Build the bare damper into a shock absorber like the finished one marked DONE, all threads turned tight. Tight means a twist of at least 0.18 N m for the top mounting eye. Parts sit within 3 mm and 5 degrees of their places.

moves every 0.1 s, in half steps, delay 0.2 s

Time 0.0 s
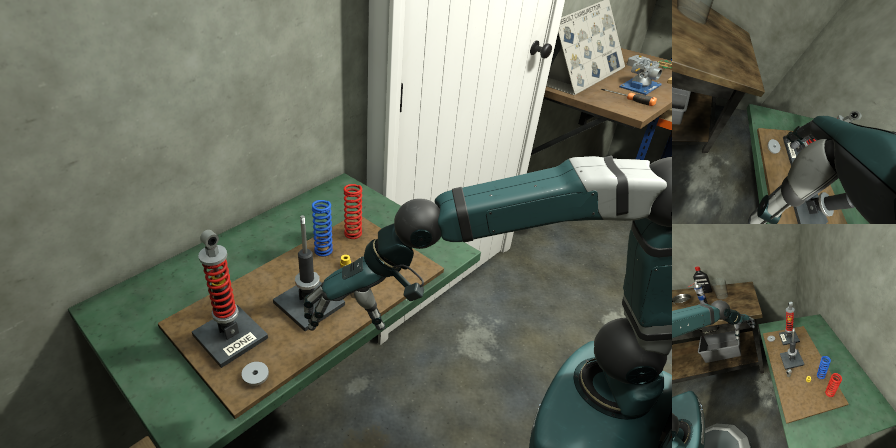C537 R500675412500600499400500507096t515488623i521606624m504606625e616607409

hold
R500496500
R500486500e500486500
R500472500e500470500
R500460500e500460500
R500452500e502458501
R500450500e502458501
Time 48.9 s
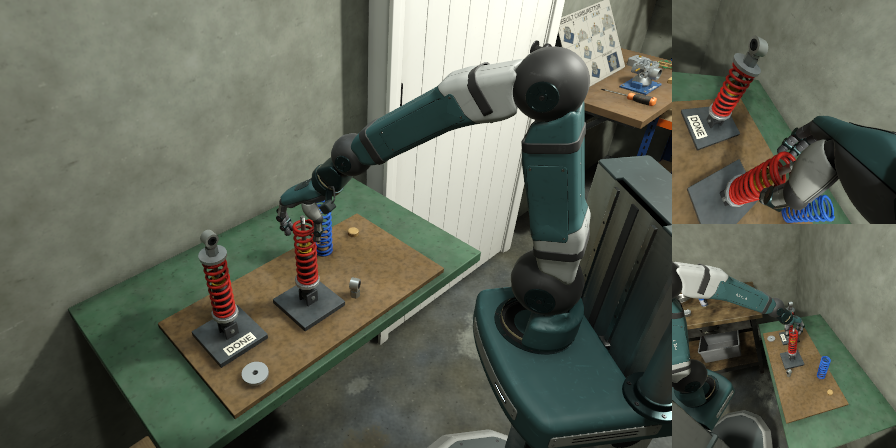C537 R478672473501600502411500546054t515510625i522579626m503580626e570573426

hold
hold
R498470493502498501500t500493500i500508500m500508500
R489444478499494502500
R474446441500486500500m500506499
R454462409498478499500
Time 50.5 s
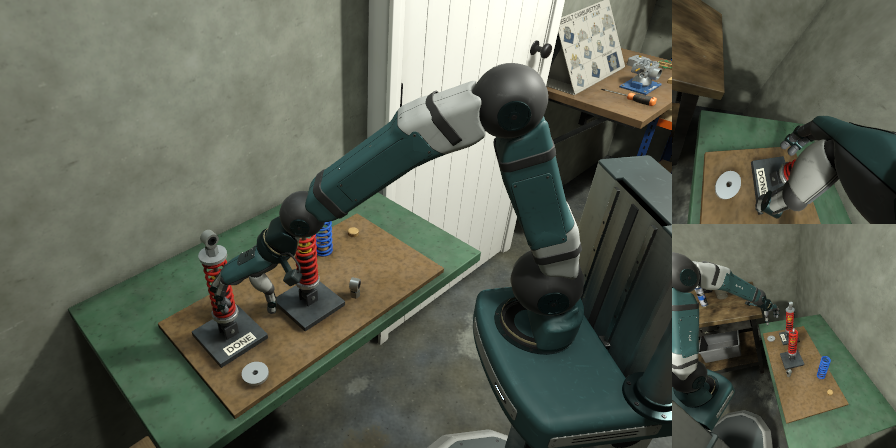C537 R454686426500600501400500508071t515504625i521590626m504590625e551578421

R498604491
R500576494
R501542498
R500516500
R500504500500500500500
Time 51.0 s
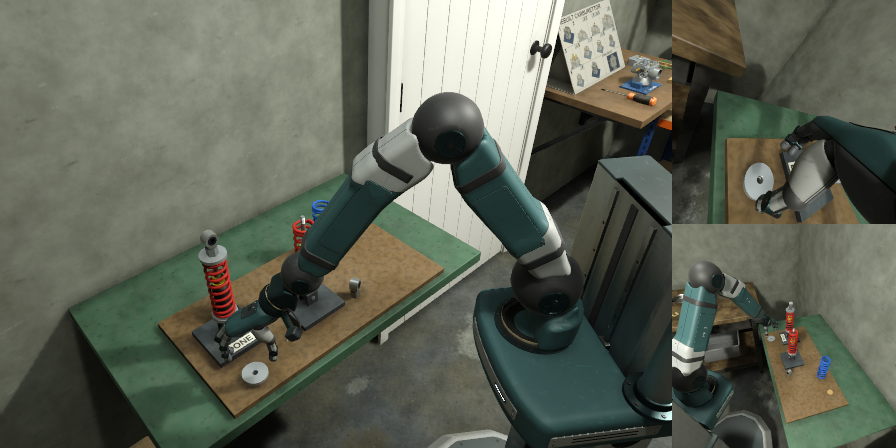C537 R453710424500600500400500507071t515504625i521590626m504590625e535587421

hold
R500502500
hold
hold
hold
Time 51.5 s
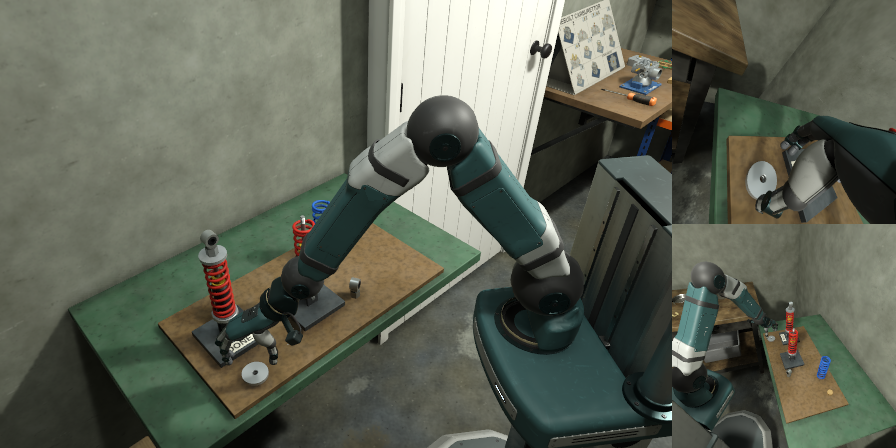C537 R453711424500600500400500507071t515504625i521590626m504590625e535588421

R500516500t500504500i500498500m500495501
R500532500m500495501
R500536500t500504500i500497500m500495500
R500534500t500504500i500497500m500495500
R502532501t500504500m500495500
R502530501t500504500i500497500m500495500
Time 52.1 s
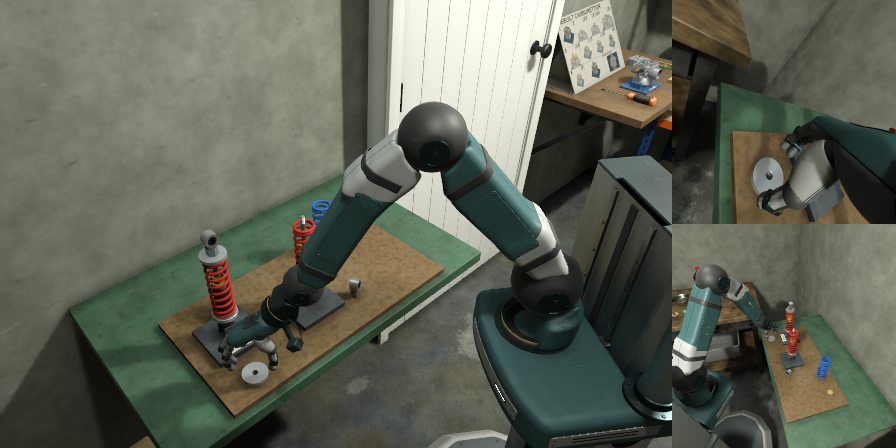C537 R453717424500600500400500507063t515507625i521588626m504585626e530592422

R500518500t500504500m500494500
Rt500504500i500497500m500494500
Rt500504500i500497500m500494500
Rt500499500i500496500m500499500
Ri500496500
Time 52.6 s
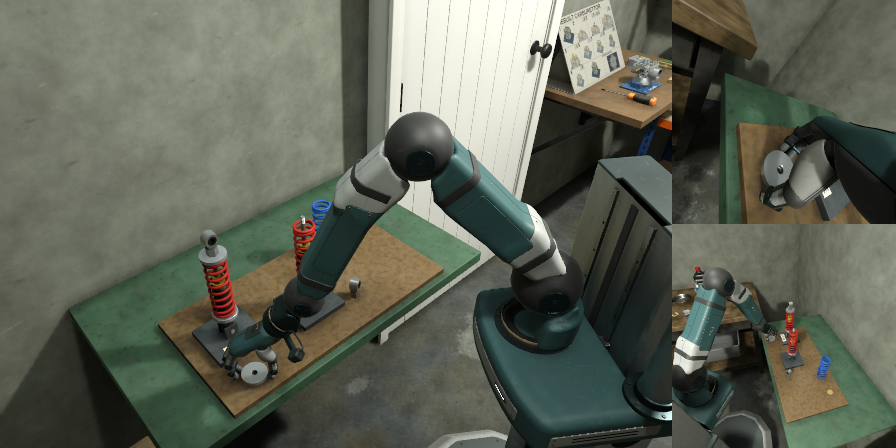C537 R453722424500600500400500507053t515512625i521583626m504577626e527594422

Ri500495499m500500499
Ri500494500
Ri500495500
Ri500495500
Rt500504500i500499500m500499500
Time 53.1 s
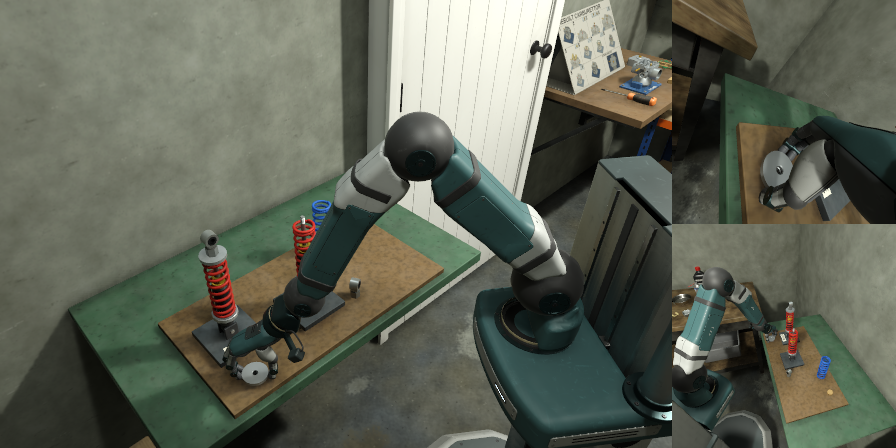C537 R453722424500600500400500507050t515511625i521576626m504576625e527594422

Rt501510499i500496499m500497499
Rt501515498i500493498m500496499
Rm500496499
Rt500514498i500490498m500494499
hold
hold
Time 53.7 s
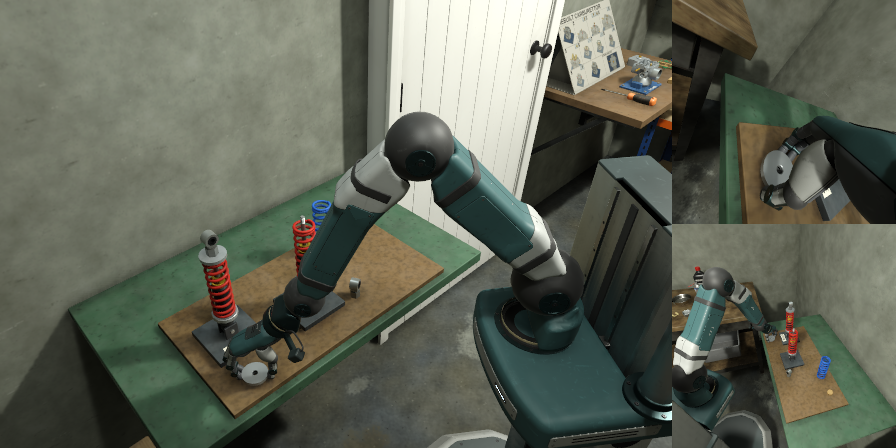C537 R453722424500600500400500507047t515513624i521575625m504575625e527594422

R500472500
R502442501
R503412503
R504392507500502500500
R507382514500504500500
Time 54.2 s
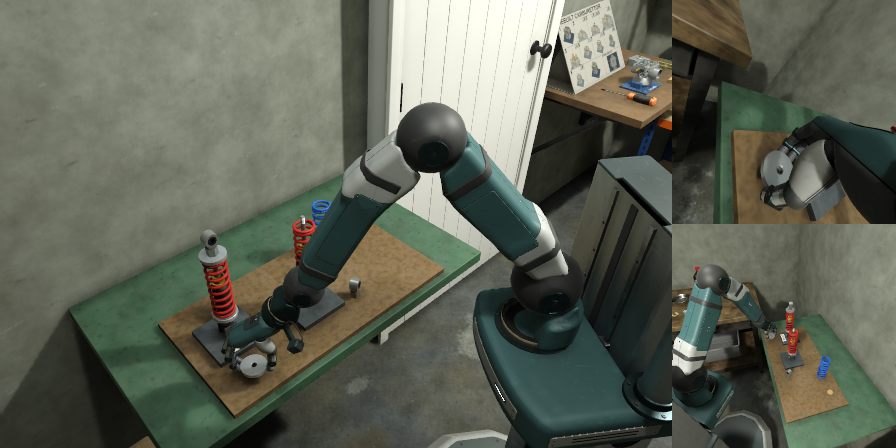C537 R453711424500600500400500507047t515513624i521575625m504575625e535588421

R511382522500506500500
R515384529500506500500
R519388538501508498500
R524394550501512498500
R531404564500516500500
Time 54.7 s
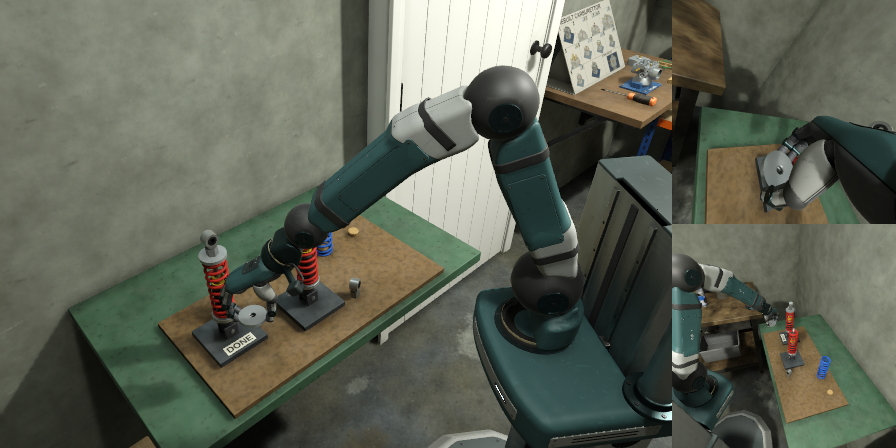C537 R456682429499600500401499512047t515513624i521575625m504575625e553578421

R537418578500518500500
R543430588501522498500
R547444597501524498500
R551452605500526500500
R553460605500526500500
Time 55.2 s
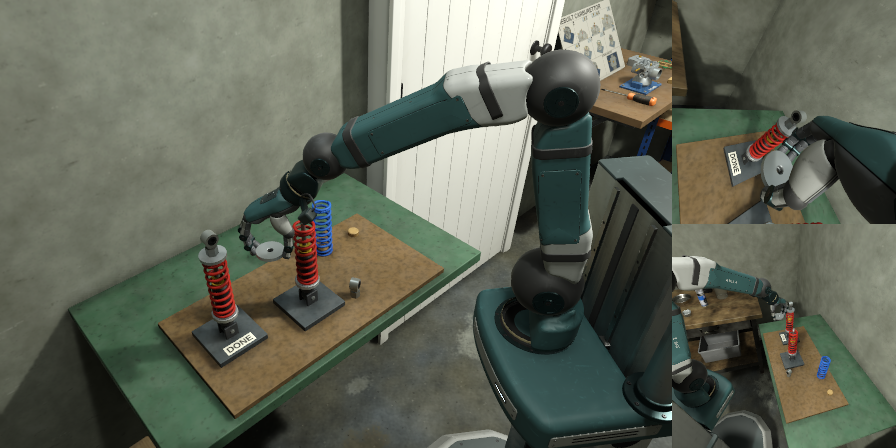C537 R466659448500600500404500529046t515513624i521575625m504575625e572573421

R549468602501524498500
R537496580501518498500
R525522554502512501500
R513526528502506501500
R505514512
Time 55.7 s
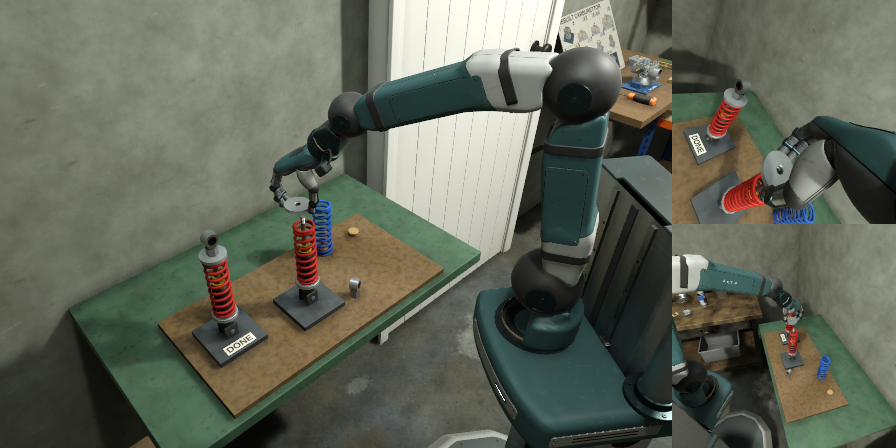C537 R477652471500600500412500548046t515513624i521575625m504575625e578572421

R503508505
hold
Rt502514499
hold
hold
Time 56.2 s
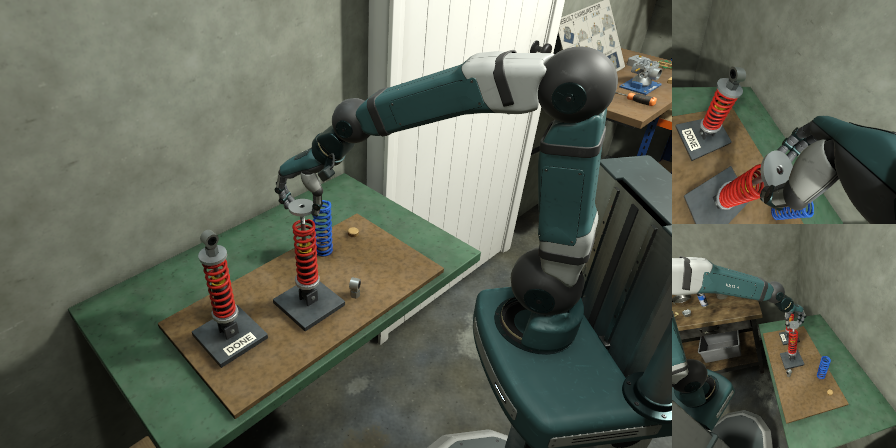C537 R478655474500600500413500549047t515513624i521575625m504575625e577572422

R498508499502496499500
R498516499505490497500
R498518499505492497500
R500516500
R502518501
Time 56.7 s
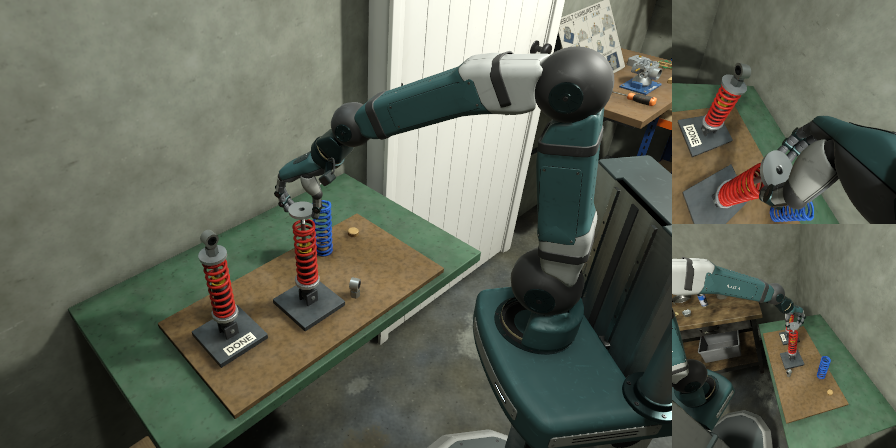C537 R478658474501600503411500546046t516513624i521575625m504574625e577572422

R502522499
R502522499
R502520501
R502518501t500514498m501495499
R500516500
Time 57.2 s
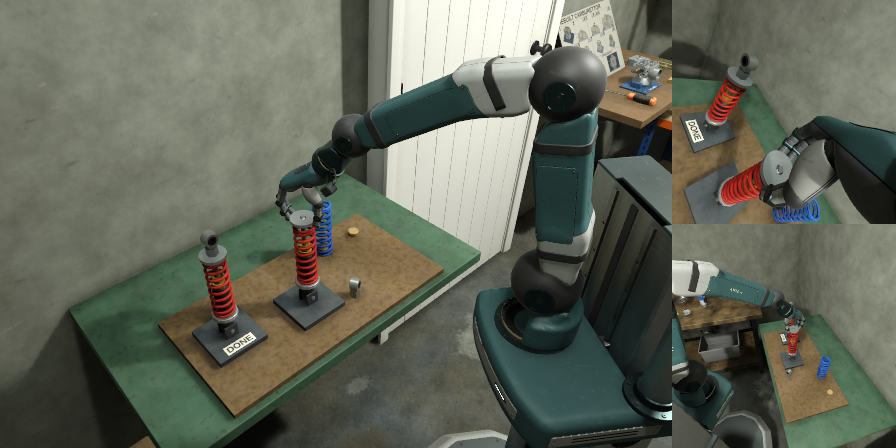C537 R478664474501600503411500545046t516513624i521575625m504575625e574573423

R500510500
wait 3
Rt500507500i499495500m500497500
Rt500501500i500500501m500499500
Rt500498500i500502500m500502500
Rt500496500i500504500m500504500
Rt500494500i500508500m500510500
Rt500496500
